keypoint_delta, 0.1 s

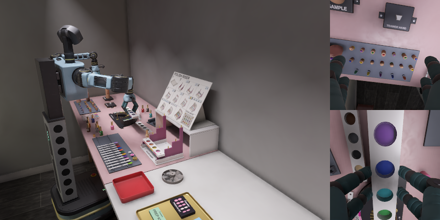R -256 562 1560, -1 100 1, -88 0 -47, 32, tips 18 -24 130, 19 24 131, -19 24 130, -19 -25 131. L -636 442 2097, 0 100 0, 58 0 -82, 112, tips 19 66 131, 19 -66 131, -19 -66 131, -19 66 131. Base. Camera 1458, 0 33 94, 100 1 0

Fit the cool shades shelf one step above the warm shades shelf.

R560492433489501491515501505t500529487i500455473m500457474r500544475 L500500500500500500500500500 B500500500
